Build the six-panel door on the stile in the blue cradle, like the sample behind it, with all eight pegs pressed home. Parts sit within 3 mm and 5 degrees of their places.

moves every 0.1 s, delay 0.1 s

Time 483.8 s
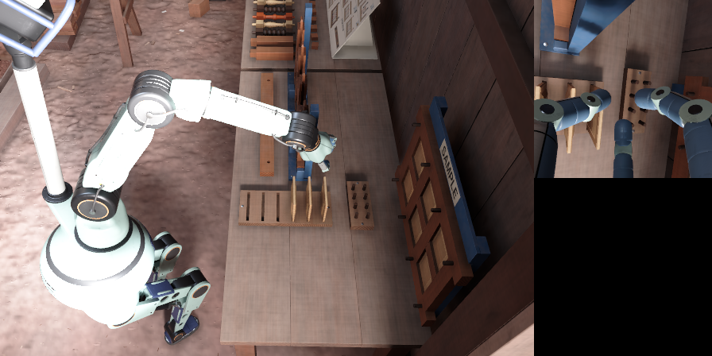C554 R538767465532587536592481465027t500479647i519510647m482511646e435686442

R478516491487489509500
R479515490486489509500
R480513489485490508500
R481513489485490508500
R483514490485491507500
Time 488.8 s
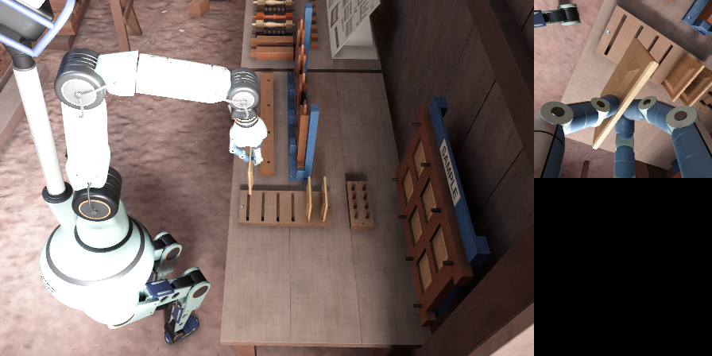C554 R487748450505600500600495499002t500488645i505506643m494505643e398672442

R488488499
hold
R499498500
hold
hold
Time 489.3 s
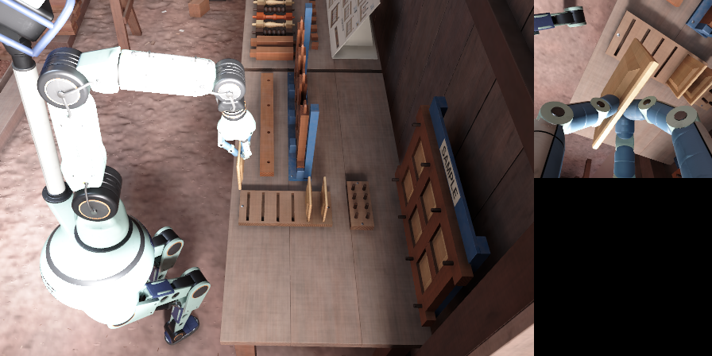C554 R481742449505600500600495499002t500488645i505506643m494505643e391671442

R500500500 B503502500
B510505500
B519511500
B529517500
B539522500
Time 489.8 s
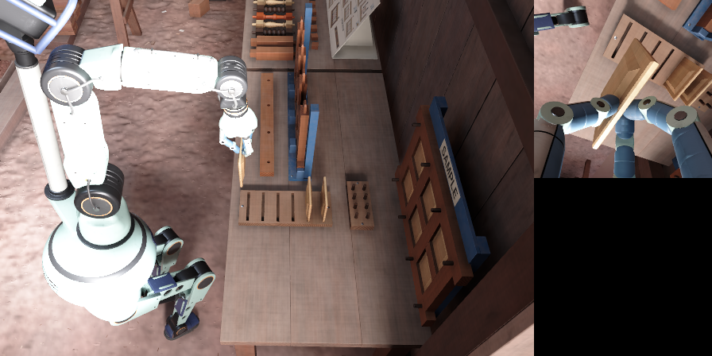C554 R483742453505600500600495499002t500488645i505506643m494505643e393671446

B546526500
B551529501
B554530501
B557531500
B557532500
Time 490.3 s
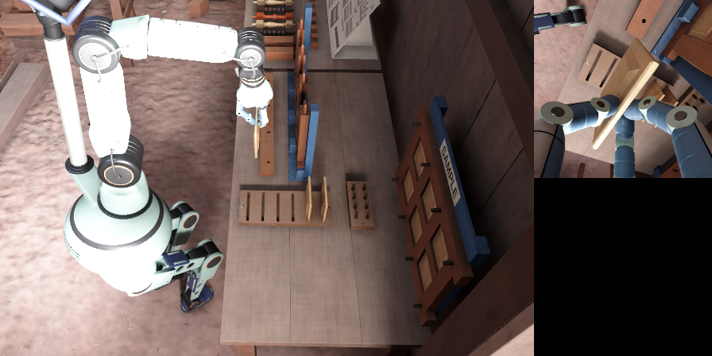C554 R493742481505600500600495499002t500488645i505506643m494505643e403671473

B555531500
B550528500
B543524500
B536520501
B527515501
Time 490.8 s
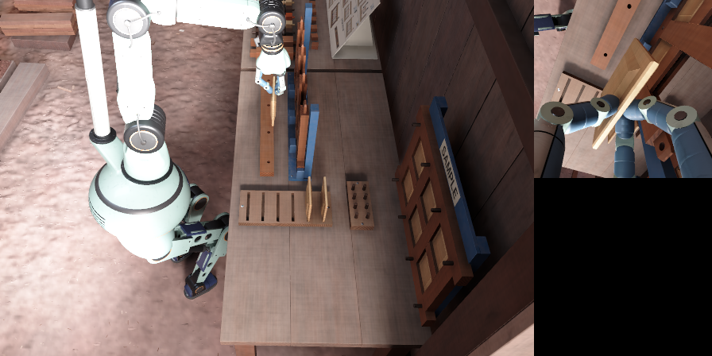C554 R505743512505600499600495499002t500488645i505506643m494505643e415671504

B517510500
B507504500
hold
hold
hold
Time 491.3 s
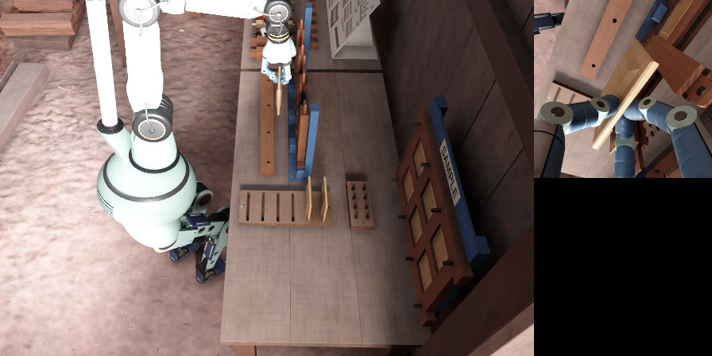C554 R508742521505600499600495499002t500488645i505506643m494505643e419671513

hold
hold
hold
R504490498
R508480496
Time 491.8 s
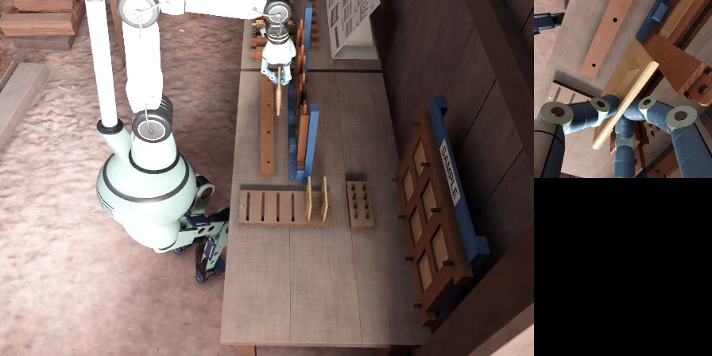C554 R508742520505600500600495499002t500488645i505506643m494505643e419671512

R512470494500500499500
R515465493
R517468494
R518476495
R516488498
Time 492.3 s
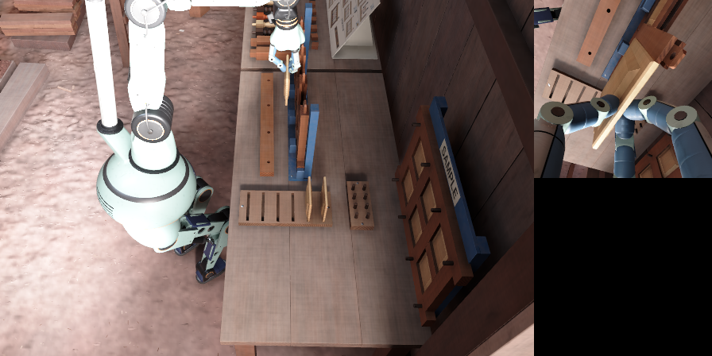C554 R515727518506600500600494499002t500488645i505506643m494505643e425672513

R513497499
R507500500
R503500500
R500500500500500499500
hold
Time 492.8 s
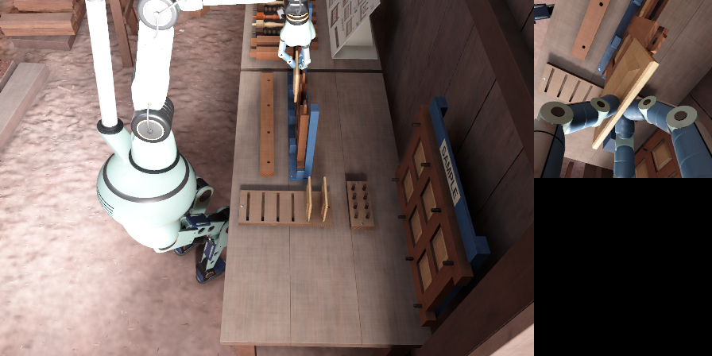C554 R521724517506600500600494499002t500488645i505506643m494505643e431673513

hold
R504500497500499501500
R509501495500498501500
R512502496
R512502499
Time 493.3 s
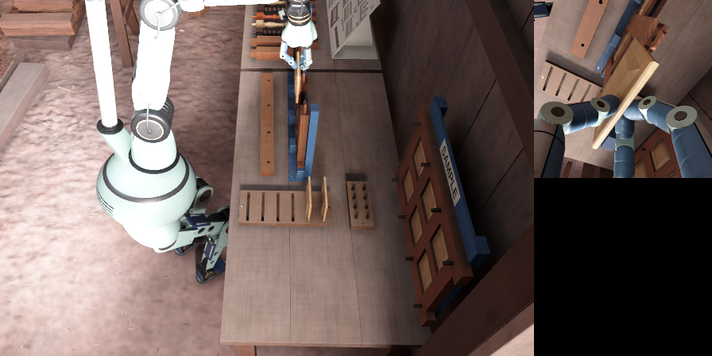C554 R522725516506600500600494500002t500488645i505506643m494505643e433674513

R510501500
R508501500
R505502498502500500500
R502502497503500500500
R501503496503500500500
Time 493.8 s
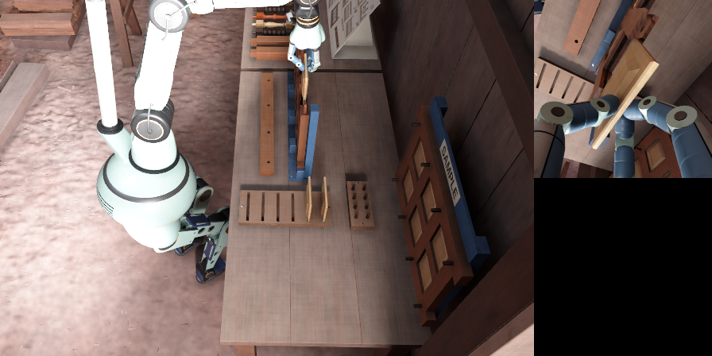C554 R527726515505600501600495501002t500488645i505506643m494505643e438675513

R500504496503500500500
R500505497
R499506499500499500500
R500507503497500500500
R500506506495500500500
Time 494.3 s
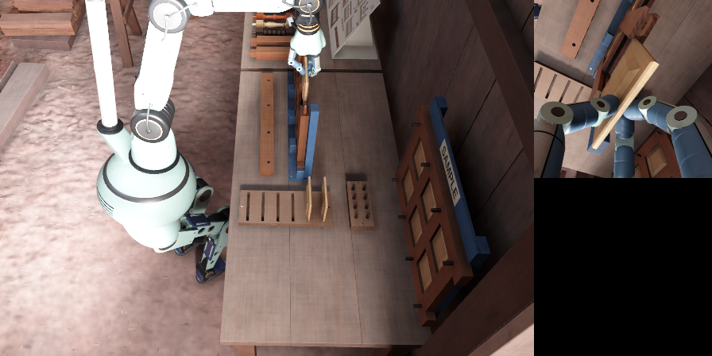C554 R527728514505600505600495501002t500488645i505506643m494505643e437675512

R500504505
hold
hold
hold
R500509500
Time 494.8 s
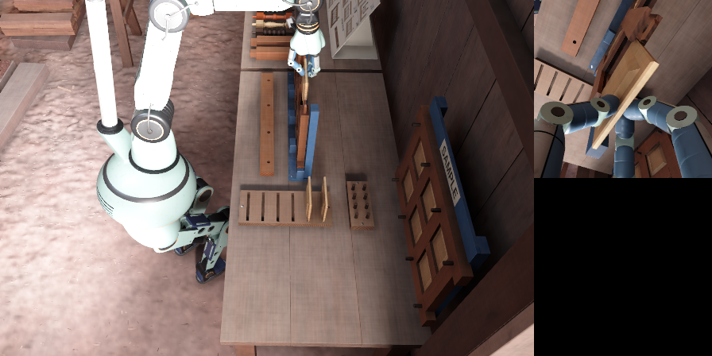C554 R528730515505600500600495501002t500488645i505506643m494505643e437675513

R500519500
R500529500
R500535500
R500533500
R499528500
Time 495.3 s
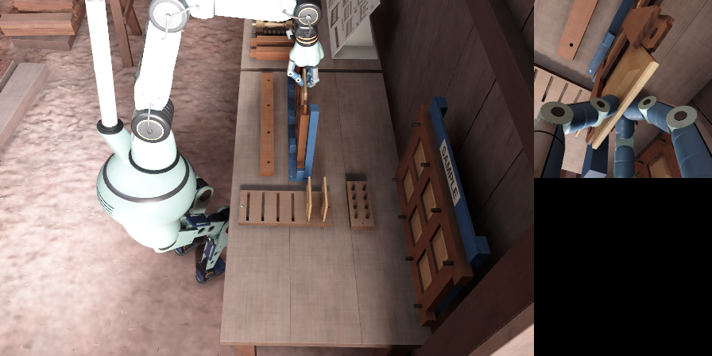C554 R527742515505600500600495501002t500488645i505506643m494505643e437675513

R499520500
R500513500
R500507500
hold
hold
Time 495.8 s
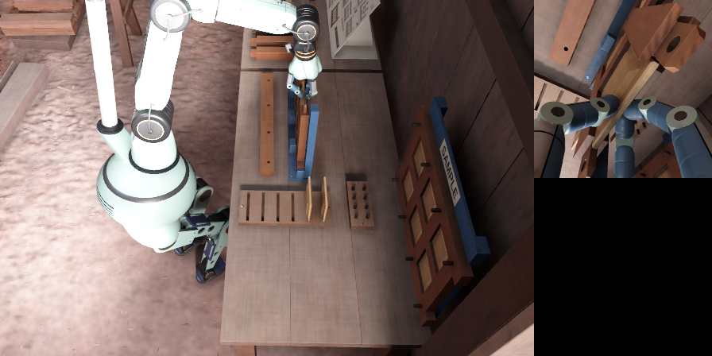C554 R527752515505600500600495501002t500488645i505506643m494505643e438675513

Rt500521487i478485481m521486482
Rt500508496i492494495m508495495
Rt500499500i501500500m499500500
Rt500497500i503502500m497501500
Rt500496500i504502500m496502500
hold
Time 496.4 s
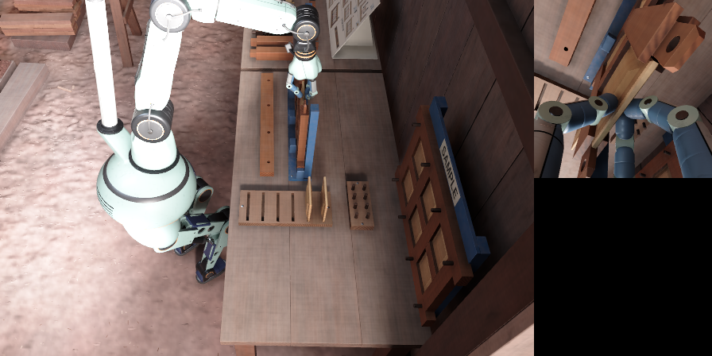C554 R527752515505600500600495501007t500485646i506507644m493507644e438675513

hold
hold
Rt500501500
R500496500
R500491500
R500488500
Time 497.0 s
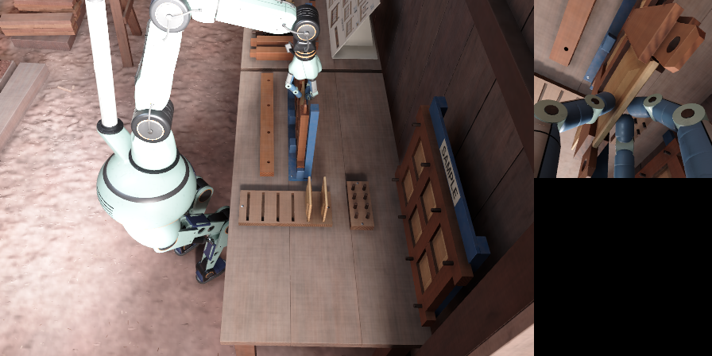C554 R527752515505600500600495501012t500484645i509508644m490508643e438675513

R500488500t500498500i503501501m498501501
R500491500t500497501i506502502m495501502
R501493500t500497501i507502502m494502502
Rt500498501m495501502
Ri504501501
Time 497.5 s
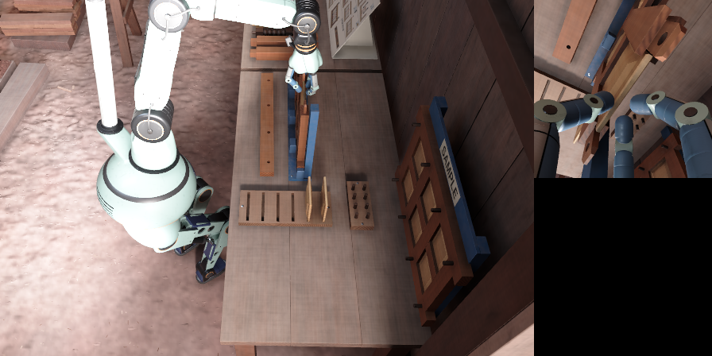C554 R527746515505600500600495501018t500481646i514509645m486509645e437675513

Rt500499500m498501501
Rt500499500
R500498499t500498500i502501501m498501501
R504490493
R508481484
R512474472i501500500
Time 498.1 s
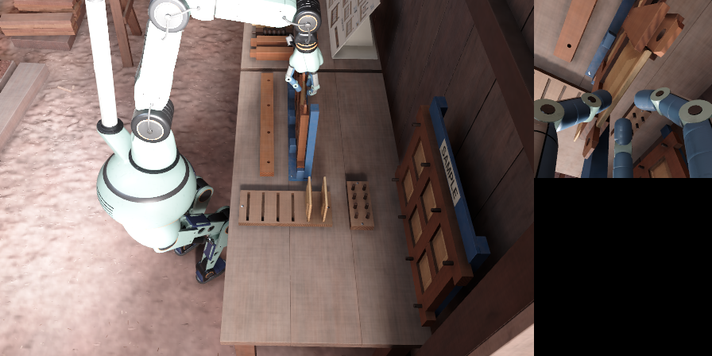C554 R528744514505600500600495501026t500479646i518511647m482510647e438675513

R513471461500500498500
R511476453499501497500
R507485449499502496500
R504497448
R502509447498501500500
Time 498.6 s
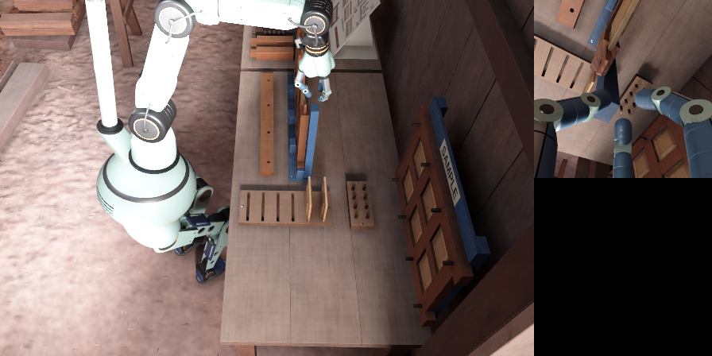C554 R534732493509600500600491500027t500479647i519511647m482511647e443676509

R502522451499501502500
R501533457500500502500
R500541464500500502500
R499545470500500502500
R499548475500500502500
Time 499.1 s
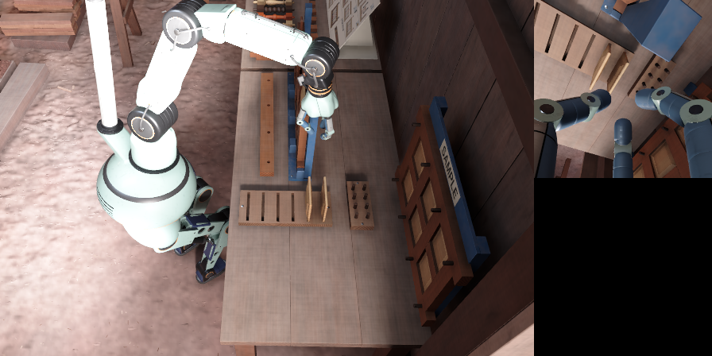C554 R535745468507600501600493499027t500479647i519511647m482511647e450679501

R499551478
R497551482499499500500
R496552486
R496547491499500500500
R497540495
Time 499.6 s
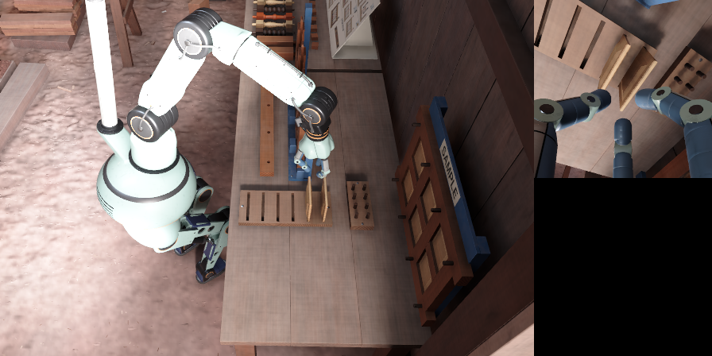C554 R533772457505600501600495500027t500479647i519511647m482511647e457683495

R499529498
R500519499
R500509500
hold
hold
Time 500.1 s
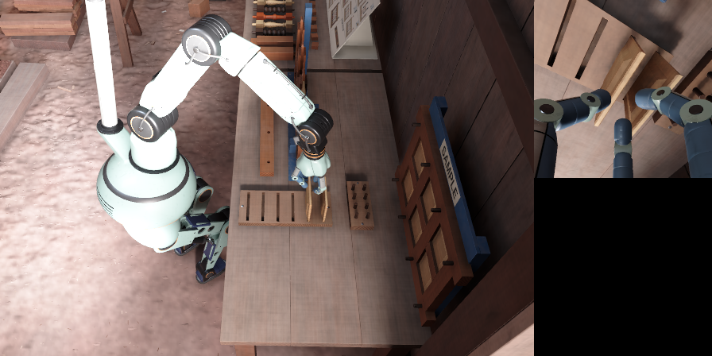C554 R533787455505600500600495500027t500479647i519511647m482511647e461686493

R499500500
hold
R500501500
R501505498500500501500
R501511497500500502500
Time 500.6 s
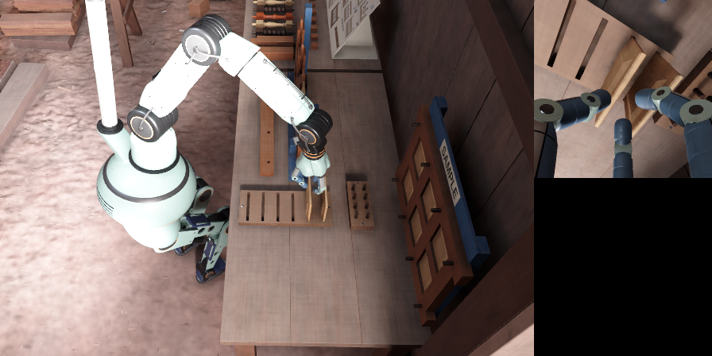C554 R532787455505600500600495500027t500479647i519511647m482511647e461686494

R500515498
R500517499
R500513500
R500509500
hold
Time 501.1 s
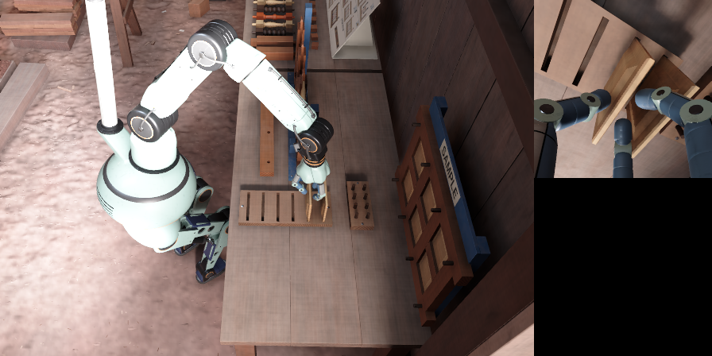C554 R533794454503600500600497500027t500479647i519511647m482511647e465688492

hold
Rt500506500i495497500m505497500
Rt500511500i491495500
R500501500t500508500i491495500m505497500
Rt500505500i495497500m505497500
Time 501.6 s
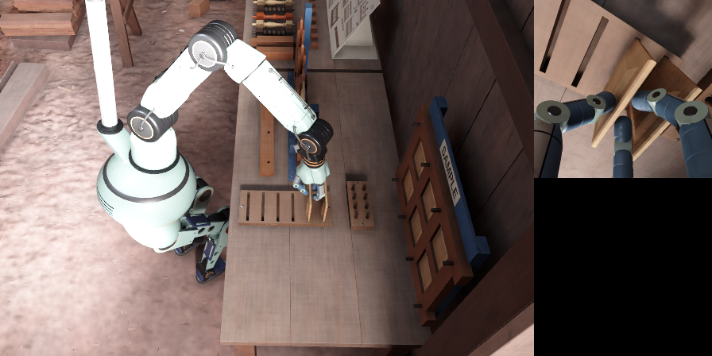C554 R533795454503600500600497500016t500486647i514508647m485508647e465688492

Rt500504498i494496497m507496497
Rt500514492i484490488m518490488
Rt500523485i474484478m526484479
Rt500529479i471481472m528481473
R500499500i474480475m525481476
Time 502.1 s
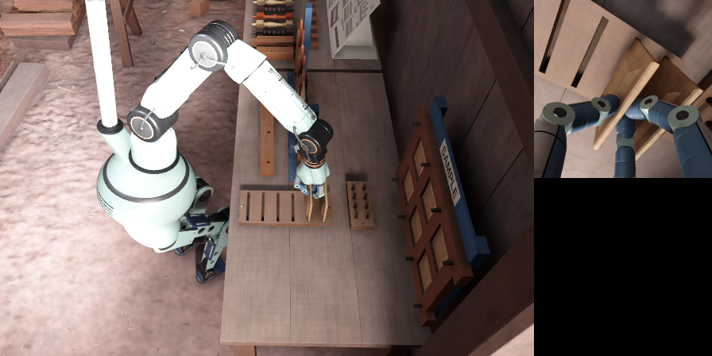C554 R533795454503600500600497500003t500489646i505507643m494507643e465689492

Rt500528481i472480473m528481473
hold
hold
R500487500
R500474500
R503460502500500499500
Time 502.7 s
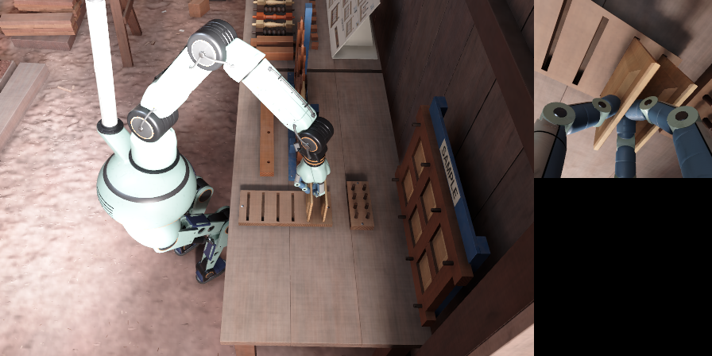C554 R533792454503600500600497500002t500489645i505507643m495507643e464688492

R507451505501500498500
R510448509502500498500
R510450512502499497500
R511451516502499497500
R511453520502499497500
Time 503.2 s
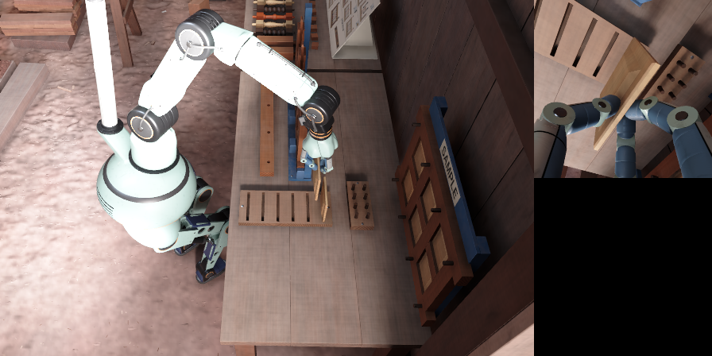C554 R537766459507600502600493501002t500489645i505507643m495507643e457683495

R511456525501499497500
R510459530501499497500
R509462536501499498500
R509467539501499498500
R507470542501500498500
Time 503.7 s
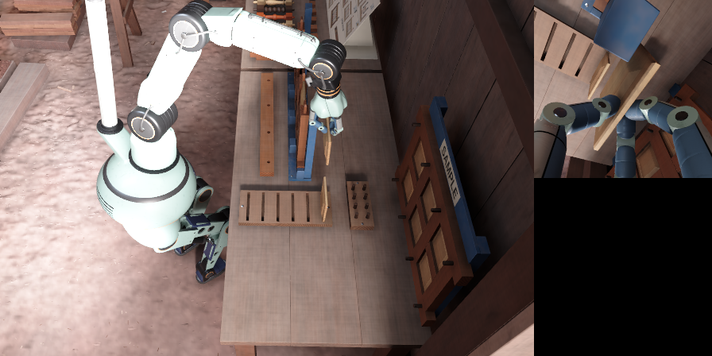C554 R543743475512599504599488502002t500489645i505507643m495507643e453681501

R503472544500500498500
R499473545500500498500
R495475545
R489475543501500499500
R483475542501500499500
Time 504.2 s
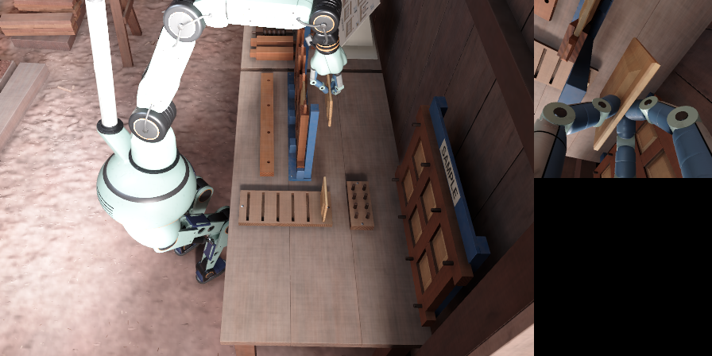C554 R542728499515599504599485502002t500489645i505507643m495507643e448678508

R477474541
R474477540
R471481539501501501500
R469486538500501502500
R470495541500500503500
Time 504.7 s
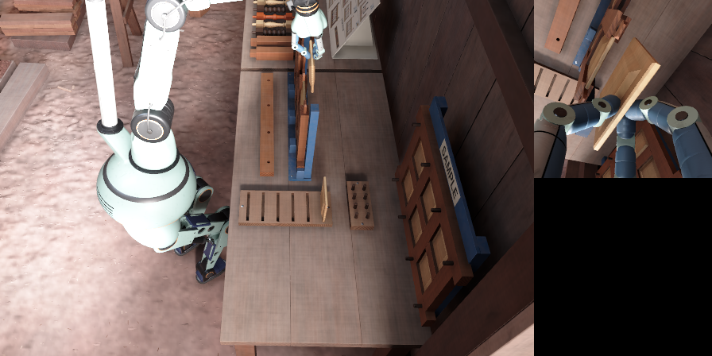C554 R529716521516599504599484501002t500489645i505507643m495507643e436675513

R472504544499500504500
R479513544499501504500
R487519543498501504500
R499520537498500504500
R510516527499500503500
